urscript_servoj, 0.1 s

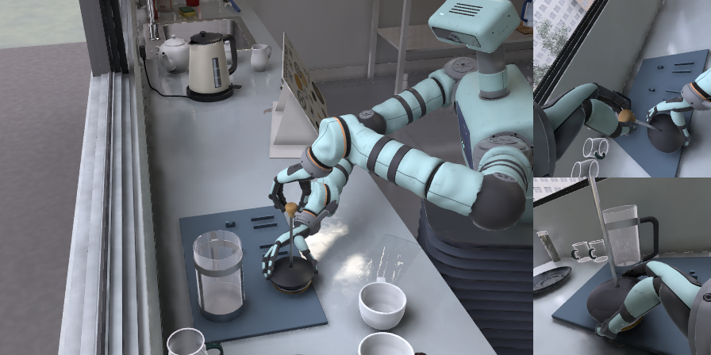R joints 95 -6 -80 46 47 -16 109, 536 345 40, -19 81 -55, 96 27 8, 81, tips 13 -13 101, 18 88 104, 4 90 105. L joints 102 101 -72 111 113 -73 48, 535 343 214, -1 1 -100, -98 19 1, 19, tips 13 -24 104, 20 -56 105, 5 -56 105. Torso joints 150. Base. Camera 460 1330 889, 11 -85 -52, -99 -11 -2
servoj([1.6599, -0.1045, -1.3973, 0.7972, 0.8153, -0.2859, 1.8985]) # right
rq_move(0) # right
set_thumb([0.013, -0.013, 0.101]) # right
set_index([0.018, 0.088, 0.104]) # right
set_middle([0.004, 0.090, 0.105]) # right
servoj([1.7734, 1.7560, -1.2638, 1.9407, 1.9796, -1.2820, 0.8318]) # left
rq_move(194) # left
set_thumb([0.013, -0.024, 0.104]) # left
set_index([0.020, -0.056, 0.105]) # left
set_middle([0.005, -0.056, 0.105]) # left
set_torso([0.150])
set_base([0.000, 0.000, 0.0000])

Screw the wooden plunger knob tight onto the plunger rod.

servoj([1.6613, -0.1086, -1.4064, 0.7881, 0.8261, -0.2780, 1.8933]) # right
rq_move(19) # right
set_thumb([0.013, -0.011, 0.102]) # right
set_index([0.016, 0.084, 0.105]) # right
set_middle([0.005, 0.084, 0.105]) # right
servoj([1.7749, 1.7404, -1.3174, 1.7671, 2.3745, -1.2227, 0.0755]) # left
rq_move(241) # left
set_thumb([0.014, -0.037, 0.101]) # left
set_index([0.019, -0.050, 0.103]) # left
set_middle([0.005, -0.050, 0.103]) # left
set_base([0.000, 0.000, 0.0007])
